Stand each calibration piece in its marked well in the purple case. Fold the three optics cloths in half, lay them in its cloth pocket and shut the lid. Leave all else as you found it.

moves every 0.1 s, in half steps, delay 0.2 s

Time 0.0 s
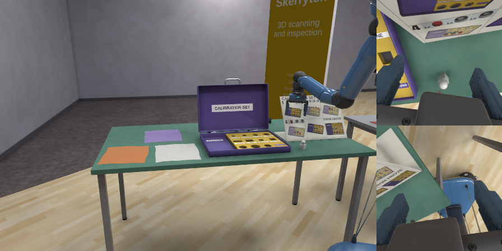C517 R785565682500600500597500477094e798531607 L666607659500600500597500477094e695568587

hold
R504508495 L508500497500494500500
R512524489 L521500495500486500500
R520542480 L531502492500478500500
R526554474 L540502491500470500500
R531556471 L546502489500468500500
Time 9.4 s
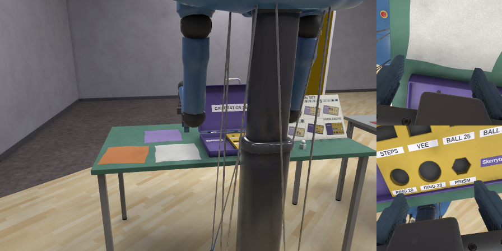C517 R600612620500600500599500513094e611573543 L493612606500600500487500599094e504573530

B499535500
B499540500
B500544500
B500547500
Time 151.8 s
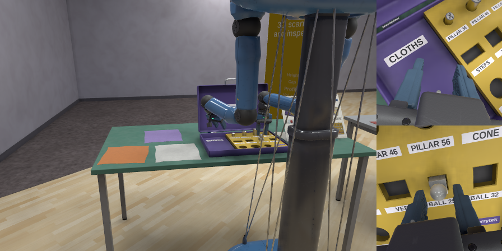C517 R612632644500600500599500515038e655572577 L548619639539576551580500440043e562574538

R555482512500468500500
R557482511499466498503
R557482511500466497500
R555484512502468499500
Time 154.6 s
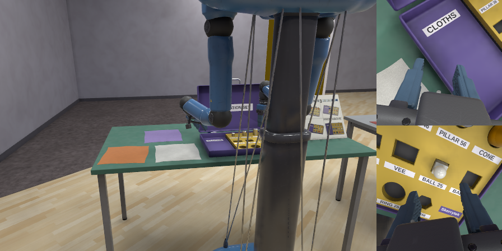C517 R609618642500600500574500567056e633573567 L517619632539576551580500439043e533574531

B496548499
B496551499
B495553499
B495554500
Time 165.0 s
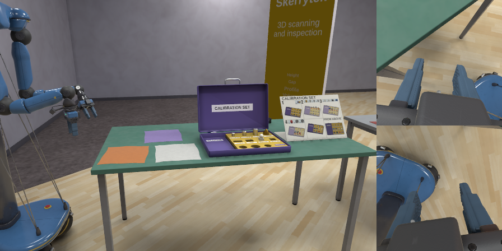C517 R336618610500600500562500422056e260573593 L332619703549576458434500425043e230574695

B500533472
B500536469
B500538467
B500541465
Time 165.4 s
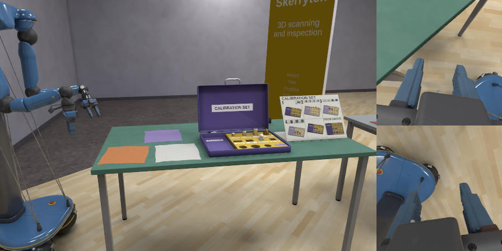C517 R332618615500600500555500417056e255573603 L336619708545576454428500430043e233574707

B500543463
B500545461
B501547460
B501550458
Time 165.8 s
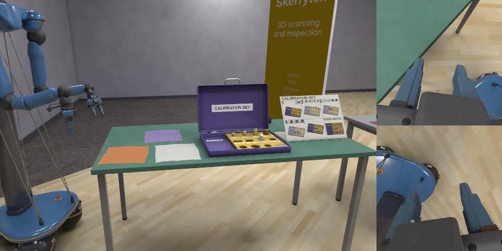C517 R327618621500600500546500411056e249573618 L341619713540576449421500439043e239574724

B501551456
B501553454
B501554454
B500556452
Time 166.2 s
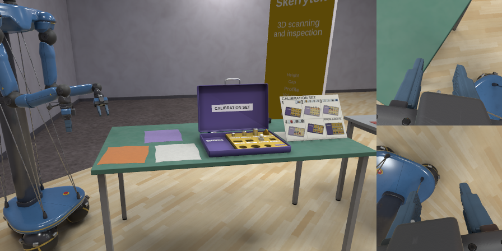C517 R322618629500600500533500406056e245573636 L348619719532576444413500450043e248574742

B500557451
B501559450
B502559450
B501559449
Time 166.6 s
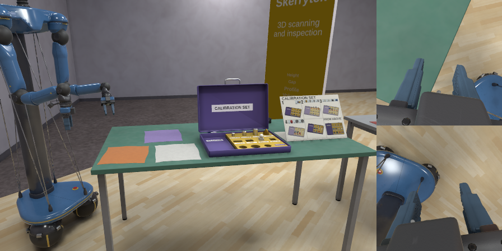C517 R318618639500600500519500402056e242573658 L357619724524576440407500463043e262574762

B501561448
B501562448
B502561447
B501561447
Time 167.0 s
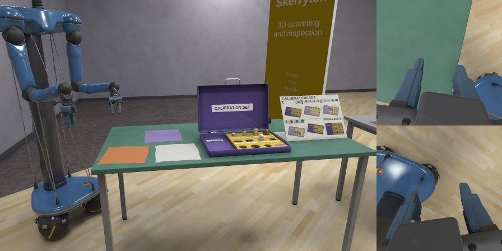C517 R316618651500600500503500400056e244573681 L368619728514576437402500479043e279574781

B501561448
B501561448
B502561448
B501561448
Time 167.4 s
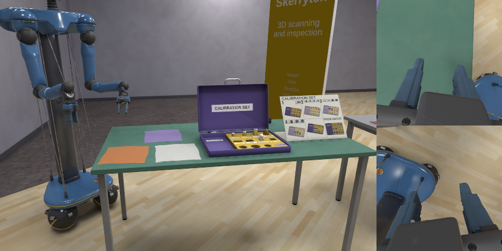C517 R315618663500600500486500401056e249573704 L378619731503576435400500495043e300574797

B501559449
B501558450
B501558451
B501557451
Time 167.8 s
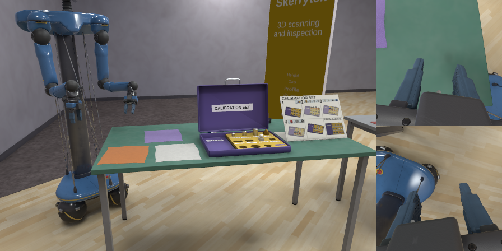C517 R316618675500600500471500404056e257573726 L390619731493576436401500511043e323574809

B501555452
B501553455
B501552456
B501550457
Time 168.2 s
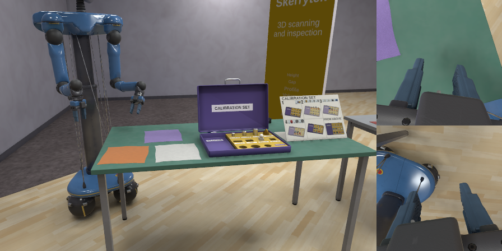C517 R318618685500600500457500410056e268573745 L400619730483576438403500526043e346574817

B500548459
B500546460
B500544462
B500542464
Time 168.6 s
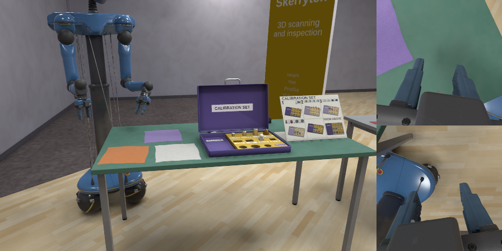C517 R322618694500600500445500416056e281573760 L409619728475576440408500538043e367574821

B500540466
B500537469
B500534471
B500531473
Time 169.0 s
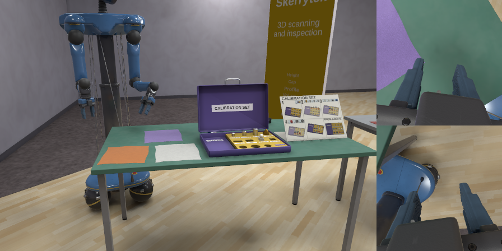C517 R326618701500600500436500423056e293573772 L416619725469576443412500548043e385574823

B500529475
B500526478
B500523480
B499520483
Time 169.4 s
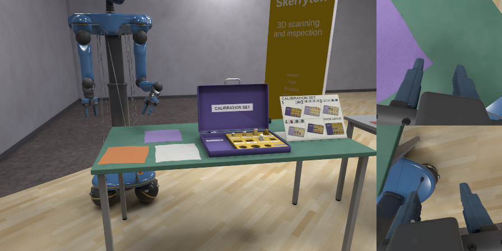C517 R329618706500600500430500428056e302573779 L421619722464576446417500555043e399574822

B499517486
B500514488
B500511490
B500507493
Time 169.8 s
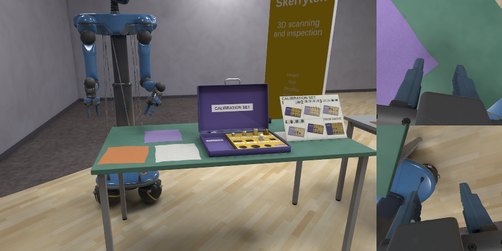C517 R332618709500600500427500432056e309573784 L424619721462576448420500559043e408574821

B500504497
hold
B500504500
B500508500
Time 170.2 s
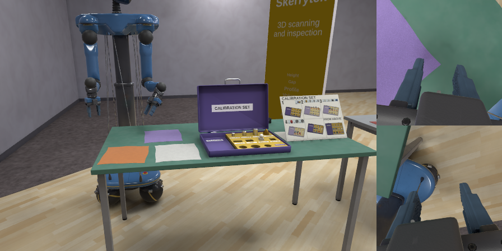C517 R333618709500600500426500433056e311573785 L425619720461576449421500561043e411574821

B500513500
B501518500
B501524500
B501528500
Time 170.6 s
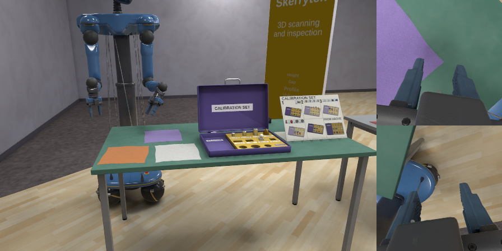C517 R336618710501600500426501433056e315573786 L428619720461577449421500561043e414574821

B501532500
B502536499
B502540499
B502544500
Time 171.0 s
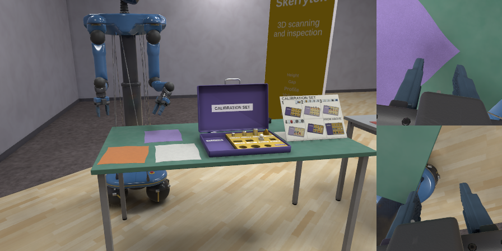C517 R350618711500600500426500433056e327573787 L442619722461576449421500561043e427574823

B501548500
B502551499
B502553499
B502556500
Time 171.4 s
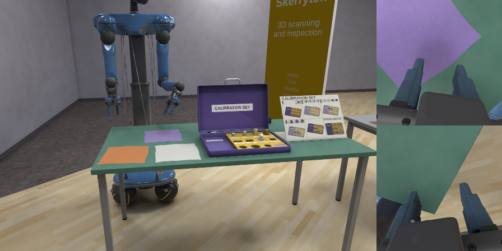C517 R369618714500600500425500433056e346573789 L462619724461576449421500561043e446574825

B502558500
B502559499
B502560499
B502562500
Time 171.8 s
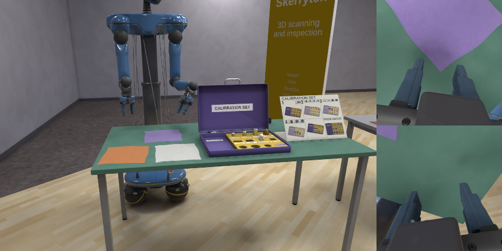C517 R398618717500600500425500434056e377573793 L490619727460576449421500561043e477574828

B503562500
B503562499
B502561499
B502560500
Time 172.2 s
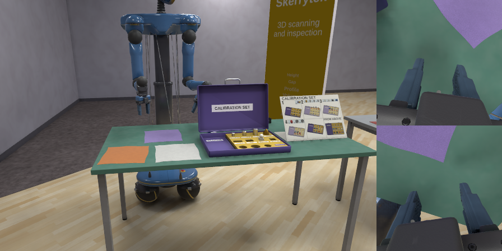C517 R422618719500600500425500434056e398573795 L515619729460576449421500561043e498574830

B502559500
B502558499
B502555499
B502552500
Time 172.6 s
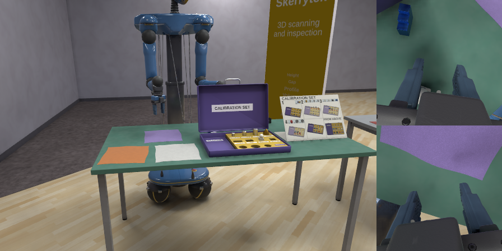C517 R448618722500600500425500434056e425573798 L541619732460576449421500561043e525574833

B502550500
B502547500
B502543500
B501539500
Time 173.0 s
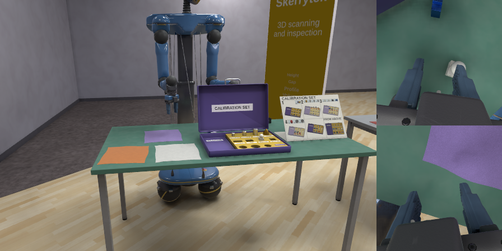C517 R472618725500600500425500434056e448573800 L564619734460576449421500561043e549574835

B501536499
B501531499
B501526500
B501522500
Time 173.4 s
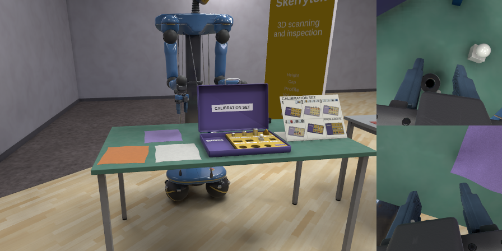C517 R488618727500600500425500434056e466573802 L581619736460576449421500562043e567574837

B501517500
B501512500
B500507500
hold
